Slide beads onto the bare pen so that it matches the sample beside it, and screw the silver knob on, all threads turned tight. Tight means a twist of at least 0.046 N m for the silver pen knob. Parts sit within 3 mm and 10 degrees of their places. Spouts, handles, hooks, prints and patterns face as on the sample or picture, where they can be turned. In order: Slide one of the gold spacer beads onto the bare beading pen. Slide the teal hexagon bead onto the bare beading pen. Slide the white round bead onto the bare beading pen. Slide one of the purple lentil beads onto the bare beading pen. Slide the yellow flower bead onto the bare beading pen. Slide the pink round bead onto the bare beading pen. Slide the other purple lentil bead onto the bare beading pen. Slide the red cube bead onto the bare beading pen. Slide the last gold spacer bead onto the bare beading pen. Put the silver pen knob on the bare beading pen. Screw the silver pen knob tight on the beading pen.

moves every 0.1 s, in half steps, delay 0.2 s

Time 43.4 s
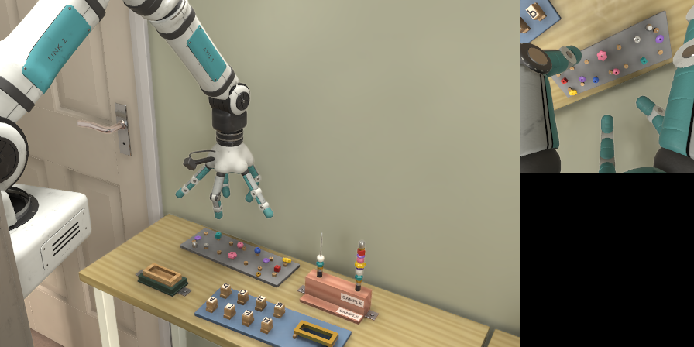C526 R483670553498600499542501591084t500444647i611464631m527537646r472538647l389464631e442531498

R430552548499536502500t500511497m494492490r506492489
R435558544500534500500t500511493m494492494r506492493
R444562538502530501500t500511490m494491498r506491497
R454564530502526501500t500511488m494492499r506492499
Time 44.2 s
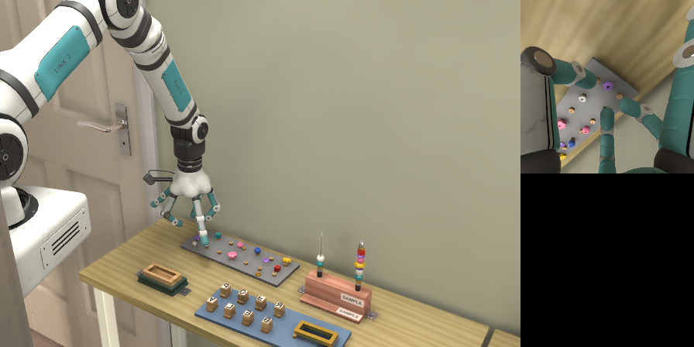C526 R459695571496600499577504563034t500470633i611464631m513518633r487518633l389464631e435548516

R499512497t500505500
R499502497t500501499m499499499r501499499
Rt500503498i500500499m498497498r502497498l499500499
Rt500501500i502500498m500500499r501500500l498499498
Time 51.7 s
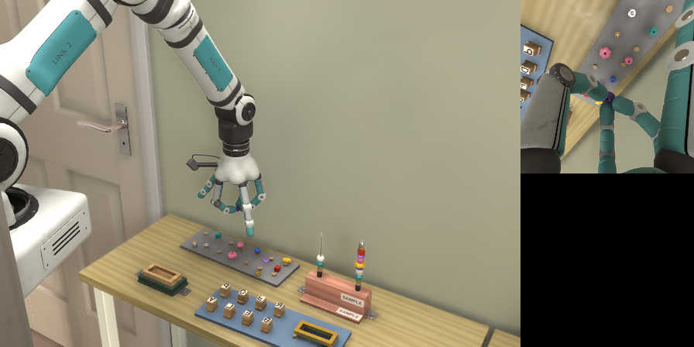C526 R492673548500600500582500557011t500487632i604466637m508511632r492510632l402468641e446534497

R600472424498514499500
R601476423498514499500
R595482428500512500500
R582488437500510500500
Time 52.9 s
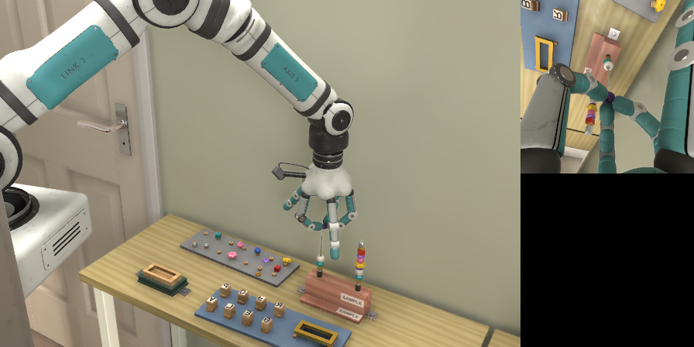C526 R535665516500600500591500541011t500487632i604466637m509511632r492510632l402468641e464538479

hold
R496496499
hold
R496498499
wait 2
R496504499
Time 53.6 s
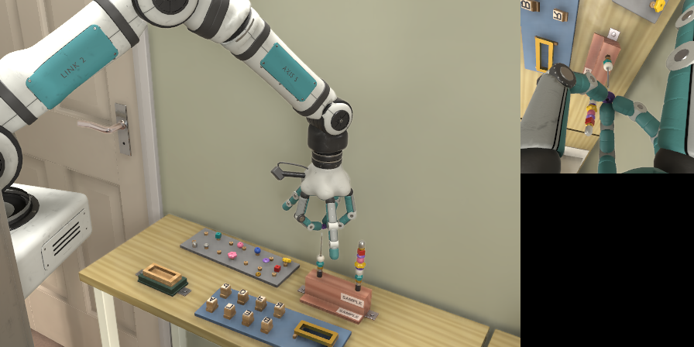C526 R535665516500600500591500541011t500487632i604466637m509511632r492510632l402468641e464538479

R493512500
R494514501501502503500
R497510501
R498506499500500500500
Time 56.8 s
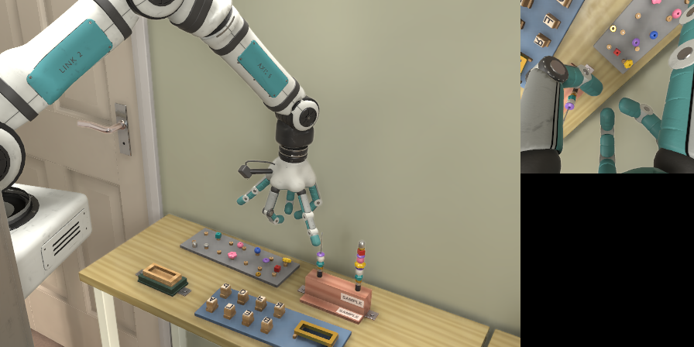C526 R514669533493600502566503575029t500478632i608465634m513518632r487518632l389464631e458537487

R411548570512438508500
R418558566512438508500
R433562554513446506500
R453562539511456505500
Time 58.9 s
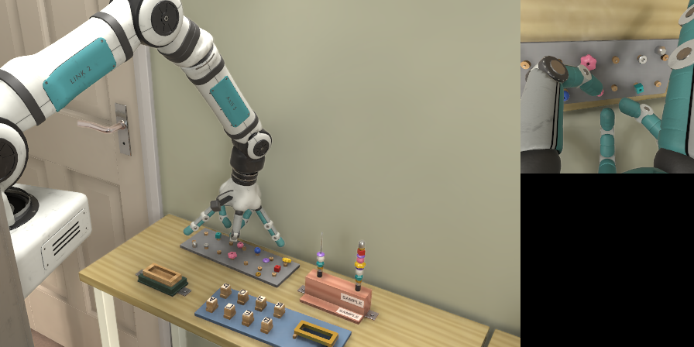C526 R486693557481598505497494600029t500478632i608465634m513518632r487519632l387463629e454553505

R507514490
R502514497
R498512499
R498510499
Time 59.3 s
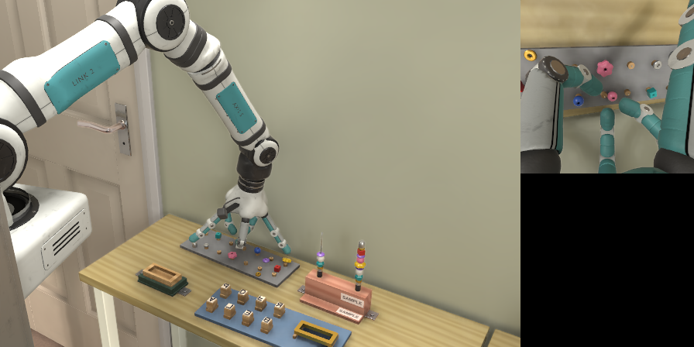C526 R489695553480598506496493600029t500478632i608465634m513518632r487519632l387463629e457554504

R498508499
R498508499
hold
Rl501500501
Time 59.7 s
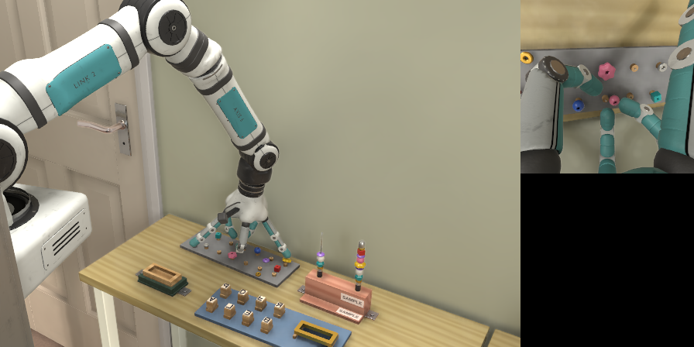C526 R489698553481598506496493600029t500478632i608465634m513518632r487519632l387463629e457556504

R499498497500500500500
hold
hold
R498500499l501501501
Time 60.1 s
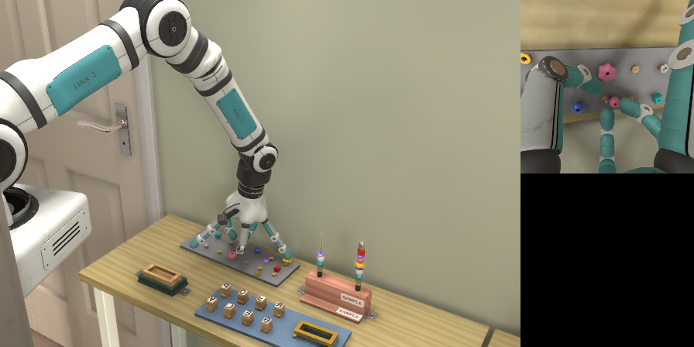C526 R489699553481598506496494600029t500478632i608465634m513518632r487519632l387463629e457557504

R501504503
R501504506l501500500
R499504504l501500500
R493504503
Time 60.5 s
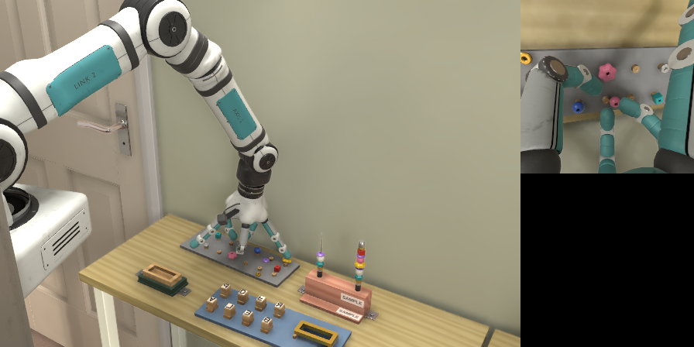C526 R489699553481598505496494600029t500478632i608465634m513518632r487519632l387463629e457557505

R486502500l500501500
R481500497l501501502
R479500491l502501502
R480500487l503501503
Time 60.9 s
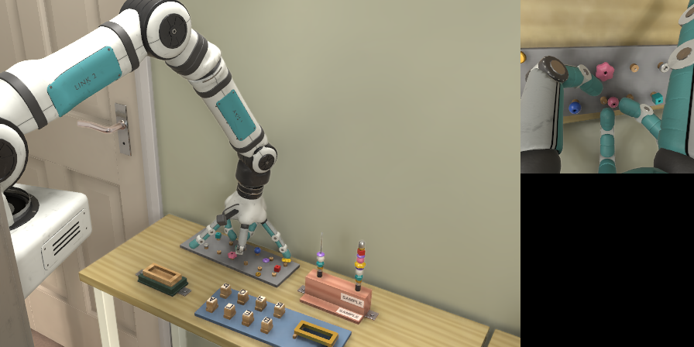C526 R488700554482598505496494600029t500478632i608465634m513518632r487519632l386463627e457558505

R482498483l505501504
R485500483l504500503
R487500484l504500503
R491498489l504500503
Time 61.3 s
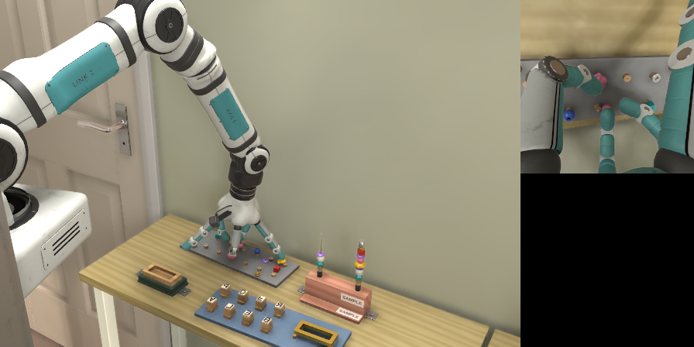C526 R484700552482598505496494600029t500478632i608465634m513518632r487519632l385464627e455555505

Rl503500503
hold
Rl503500503
Rt500499500
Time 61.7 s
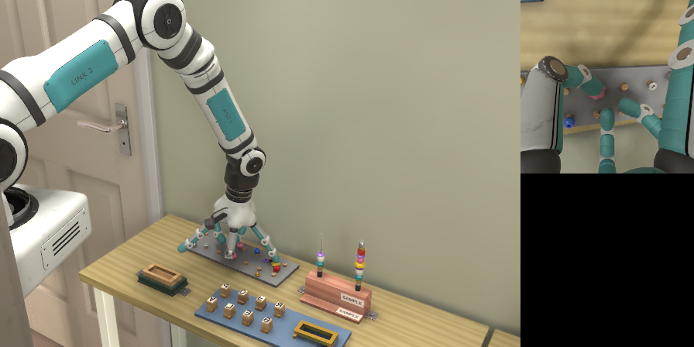C526 R483700550481598505496494600029t500478632i608465634m513518632r487519632l388463629e455554505

R499490497l502500502
R499474497
R508466496497514501500l499500500
R522470493494534498500l498500499
R533480486489558495500
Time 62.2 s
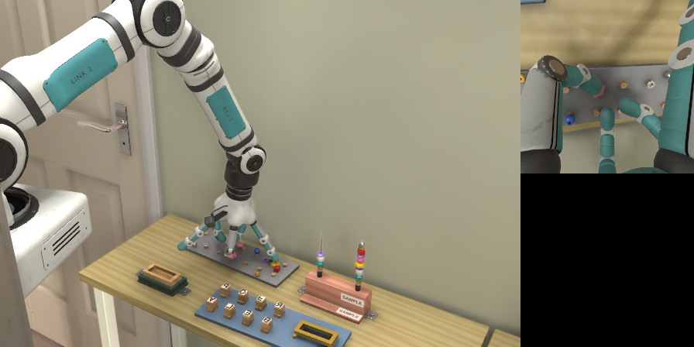C526 R483697550481598505496494600029t500477632i608465634m513518632r487519632l389463631e455552504

R542486484484578495500l499500499
R550492482486586493500
R556498480488588492500
R558502478488590492500
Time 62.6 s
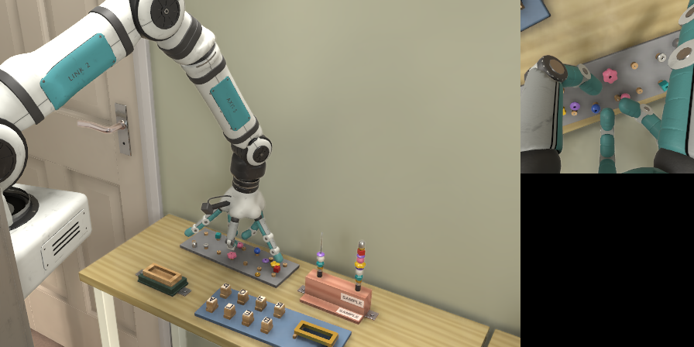C526 R489693548486599504536501593029t500477632i608465634m513518632r487519632l388463630e455549502

R555506479489592491500
R547512483492588490500
R539516485494576491500
R531518489497556493500
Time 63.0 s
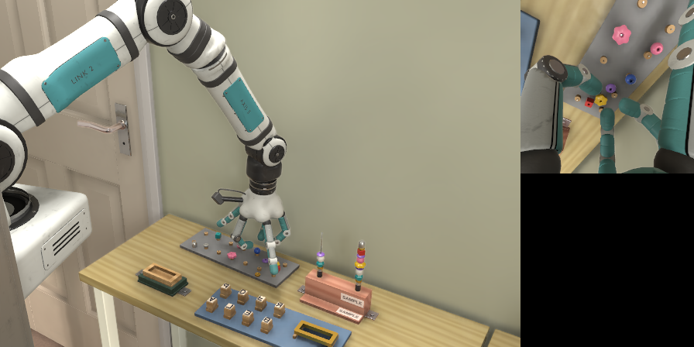C526 R502694544494600502586504550029t500477632i608465634m513518632r487519632l387463629e459551499

R520522492498530496500
R513520494499512497500
hold
hold
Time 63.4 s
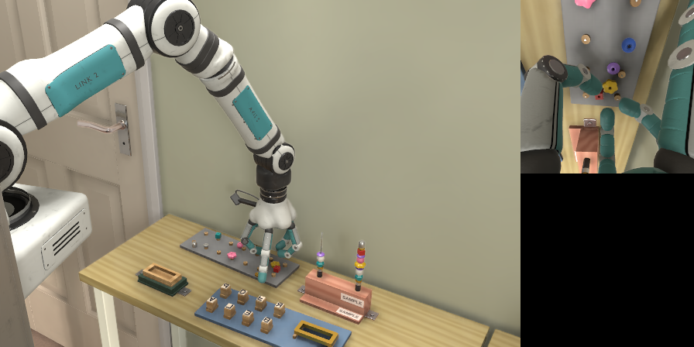C526 R509698541499600500599501510029t500477632i608465634m513518632r487519632l387463629e462556499

hold
hold
R499510502
R501522503
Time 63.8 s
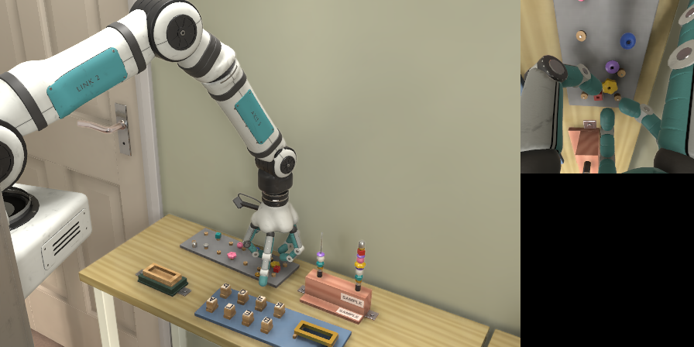C526 R510699541500600500600500509029t500477632i608465634m513518632r487519632l387463629e462557499

R499526502
R498524499
R498516499
R497510498
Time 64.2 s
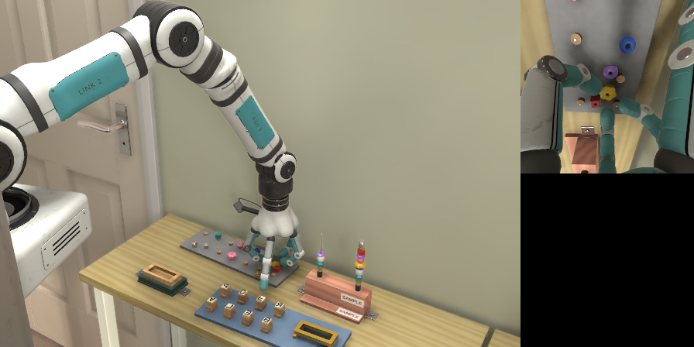C526 R510704542500600500600500509029t500477632i608465634m513518632r487519632l387463629e463560500

R498504499
hold
hold
hold
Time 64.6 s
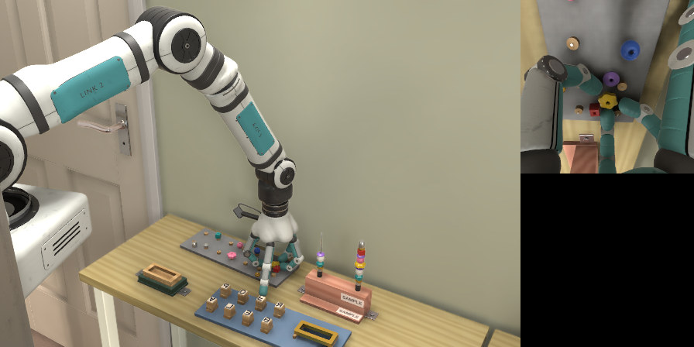C526 R510707542500600500600500509029t500477632i608465634m513518632r487518632l387463629e464563501

Rt500503500i505499495m498498500r502498500
Rt500505500m497496500r502496500
Rr502496500
Rt500504500m497496500r503496500
Rt500504500m497496500r503496500
Rt500504500m497496500
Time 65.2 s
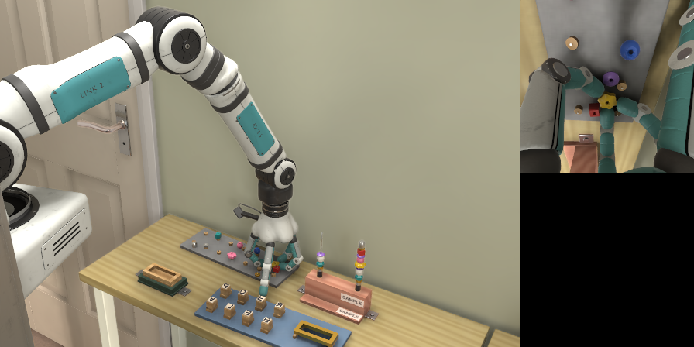C526 R510707542500600500600500509022t500481632i608465633m511515632r488516632l387463629e464563501

Rt500499500m500499500r501500500
Rt500501498i503499497m499499498r501499498l502501502
Rt500502498i500499500m499498498l505502505
Rt500504498i499500501r502498498l506502505
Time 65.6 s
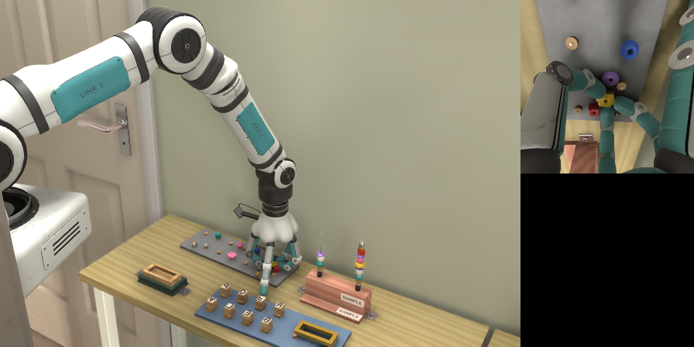C526 R510706542500600500600500509017t500483633i608465633m509513633r490513633l387463629e463563501

Ri498500502l506502505
Ri498501502l505502504
Rt500502499i498501502l506502504
R498492499m498498498r501498499l506502504
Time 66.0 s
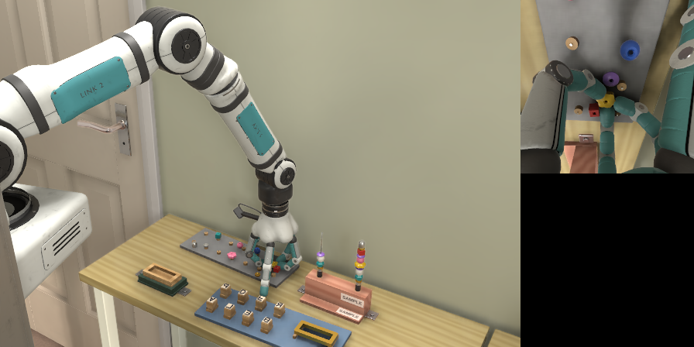C526 R510707542500600500600500509016t500484632i606465635m509513632r490513632l394465635e464563501

R498478499
R499458497500498500500l504501503
R502440494500496500500
R509420487500490500500
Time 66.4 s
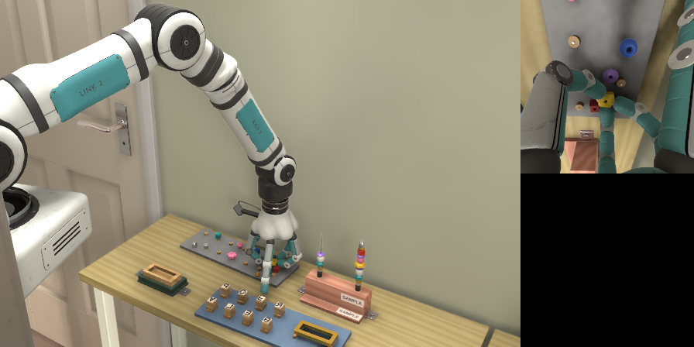C526 R510704542500600500600500509016t500484632i605466636m509513632r490513632l399467639e463561500

R520404477500482500500
R533398464500478500500
R544402452498476499500
R555412443498476499500
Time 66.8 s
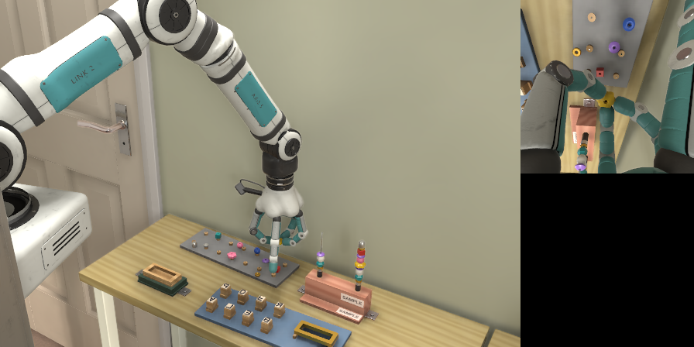C526 R514686538500600501598500519016t500484632i605466636m509513632r490513632l402468640e461549496

R561424437499476502500
R561440437499476502500
R556458441498478499500
R545478450498484499500
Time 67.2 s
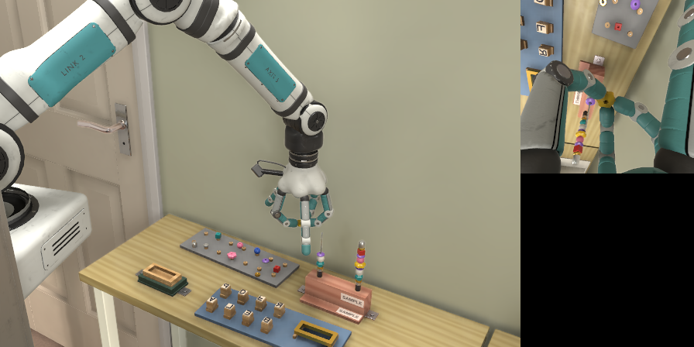C526 R526668526500600500593500536016t500484632i605466636m509513632r490513632l402468641e461539485

R530496465500492500500
R517506482
R504504493
hold
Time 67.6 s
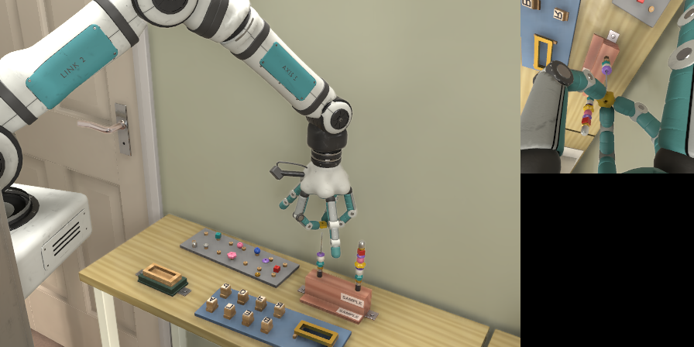C526 R535665517500600500589500546016t500484632i605466636m509513632r490513632l402468641e464538479

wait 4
R497498498
hold
hold
hold
R493506503500498500500
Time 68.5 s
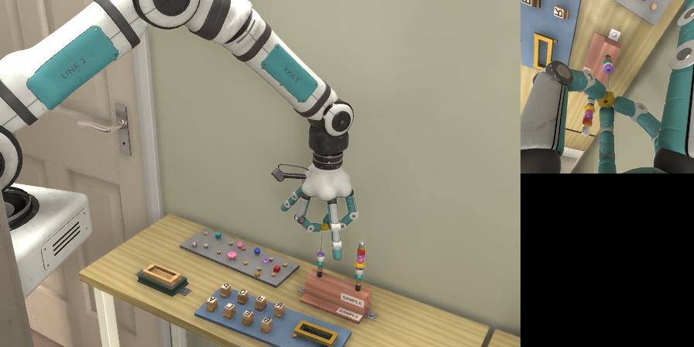C526 R535665516500600500589500545016t500484632i605466636m509513632r490513632l402468641e464539479

R491512506500496500500
R492514504
R497510501
R497508498
R497512498
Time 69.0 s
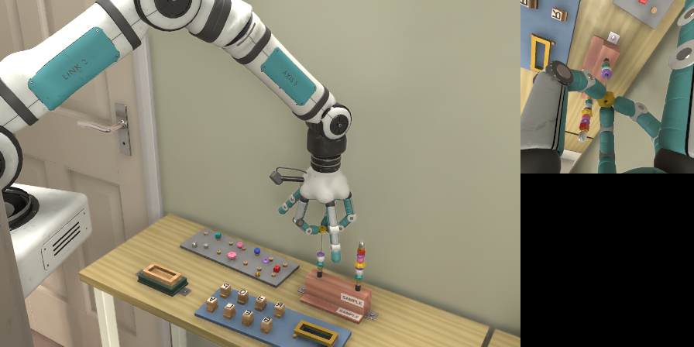C526 R534668517500600500588500547016t500484632i605466636m509513632r490513632l402468641e465540480

R497522498
R498532499
R498536499
R498536499
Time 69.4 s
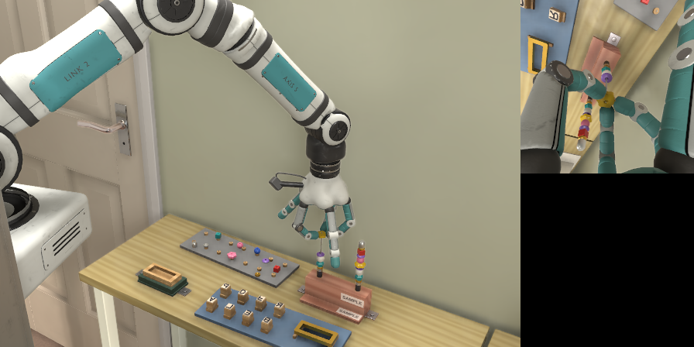C526 R534671517500600500588500547016t500484632i605466636m509513632r490513632l402468641e466542481

R498530499
R498520499
R498508499
Rt500503498i499500500m499498500r502499500
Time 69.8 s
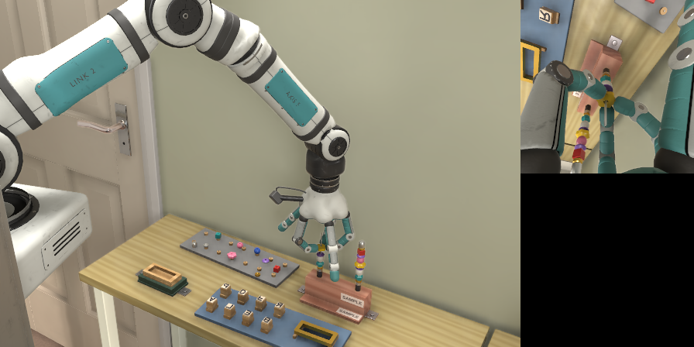C526 R534679517500600500588500547016t500484632i605466636m509513632r490513632l402468641e468547482

R497498498
hold
Rt500502499i498501501r501499499
Rt500500499i500500501m499499499r500499499
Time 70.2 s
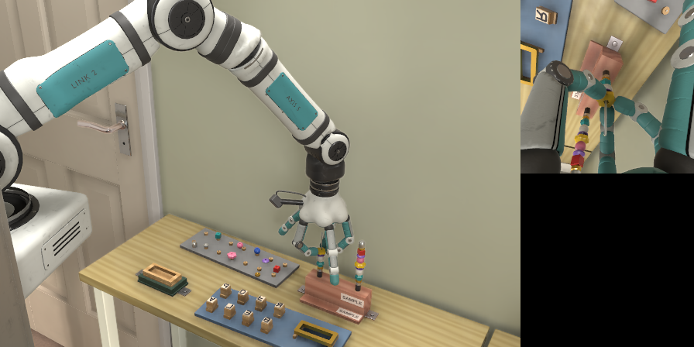C526 R534681517500600500588500547016t500484632i603466637m509513633r490513633l402468641e469548482

R498500499t500499500m500500499r500500499
R498498499i501500500m500501499r499501500
R498494499t500499500m501501500
R497482498t500499500m501502500r499501500
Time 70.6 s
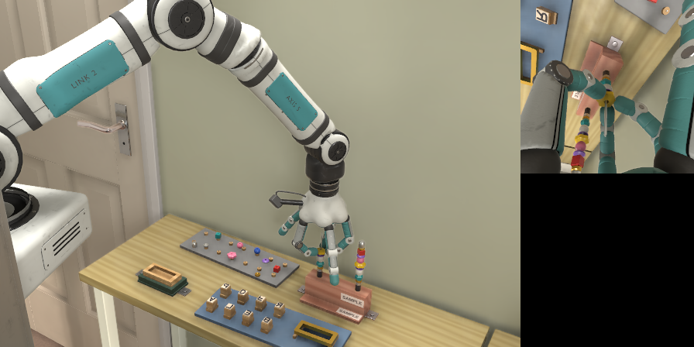C526 R534681517500600500588500547017t500483632i604466637m509513633r490514633l402468641e469548482

R497468498t500496500m502503500r498503500
R498450499t500496500i501500499m503504500r498503500l499500499
R497436501i504499497l493498495
R493424503i507497494l489497492
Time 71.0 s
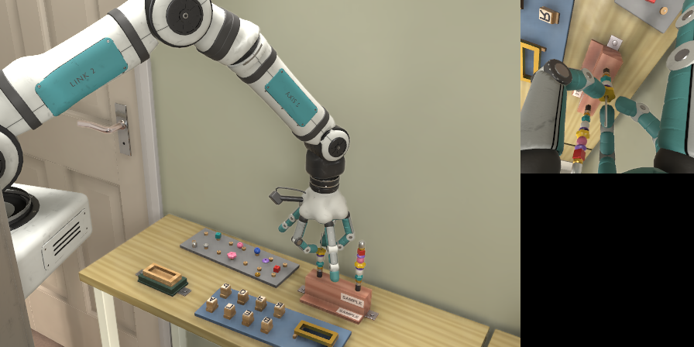C526 R534679517500600500588500547020t500482632i604466637m510514633r489515633l402468641e468546482

R488422507i508497493l489496491
R478438515i506498494l492497493
R474460521i504499496l495498495
R480482516500500500500
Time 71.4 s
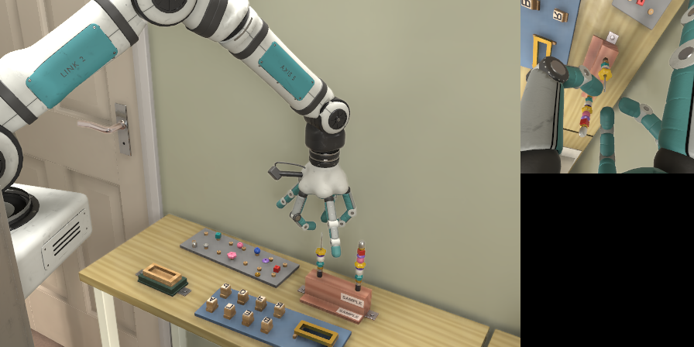C526 R533663518500600500588500547027t500479632i609465633m513518633r487517633l393465634e463537480

Ri502499498
Rl499500499
hold
Rt500499501i504499496
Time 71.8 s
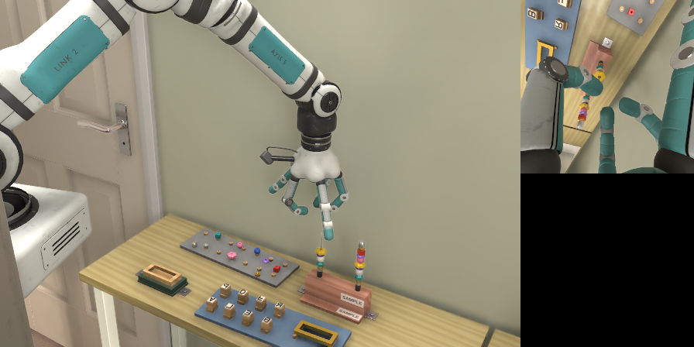C526 R530658521500600500588500547028t500478632i609465633m513518633r487517633l388463629e459533480

Rt500492507m505506506r495507506
Rt500475514m517523515r483524515
Rt500452516m530541516r469542516
Rt500443508m531544508r468544508
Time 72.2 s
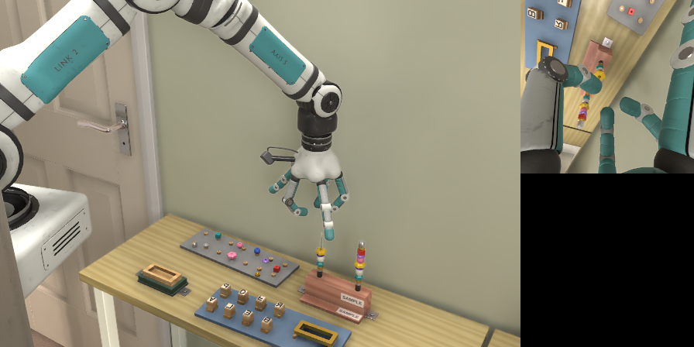C526 R530658521500600500588500547035t500474636i609465633m515521636r485520636l388464629e459533480

Rt500459501m526535499r474535499
Rt500476496m514520496r486520496
hold
hold
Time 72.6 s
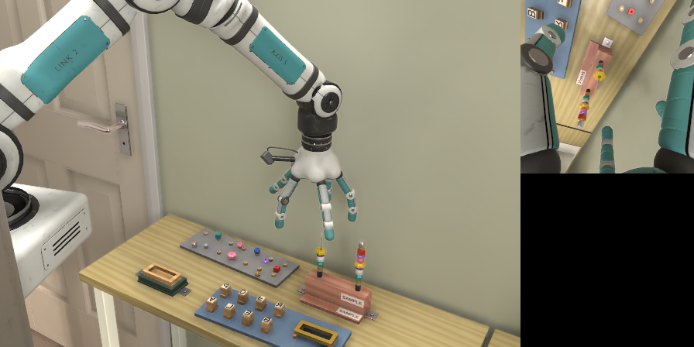C526 R530658521500600500588500547150t500416648i609465633m549567648r451567648l388464629e459533480

Rt500498500
R496496499t500508501m499498500r501498500
R491492503501498498500t500515500m497495500r503495500
R486488510t500512500m495493500r505492500
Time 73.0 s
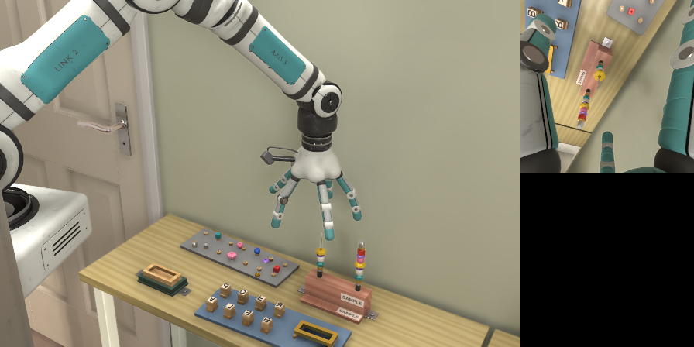C526 R530658521500600500588500547158t500410647i609465633m552572647r448573647l388464629e459533480

R478490519500494500500t500508499m494492500r506491500
R469498525499492502500t500505500m494491500r506491500
R463506531500490500500t500504500m494491500r506491500
R457510536500486500500t500504500m494491500r507491500
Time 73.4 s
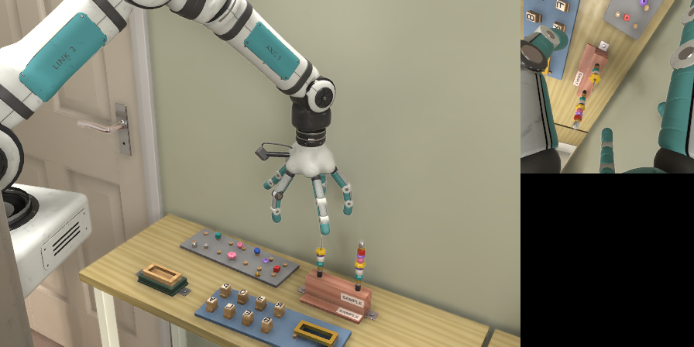C526 R527656524501600500587499550139t500425647i609465633m546564647r454563647l388464629e458532481

R453514543500484500500t500505500m493491500r507491500
R448518547500484500500t500506500m493491500r507491500
R448524547500484500500t500507500m493491500r507491500
R448528547500486500500t500507500m493491500r507491500
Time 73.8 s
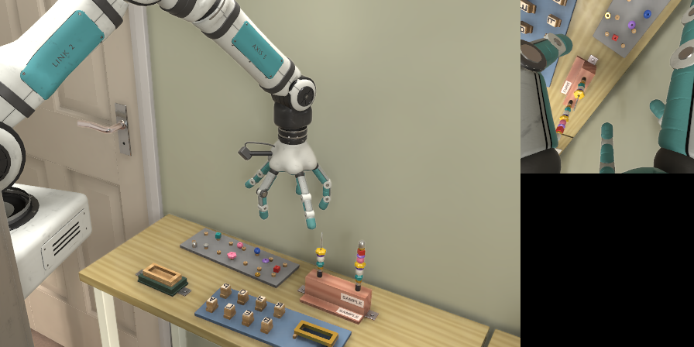C526 R517659533501600500581500558118t500431647i609465633m539553647r461553647l388464629e454532485

R449532545500486500500t500507500m493491500r507491500
R449534545502486501500t500508500m493491500r507491500
R451536545502486501500t500508500m493490500r507490500
R454540541500484500500t500508500m493490500r507490500
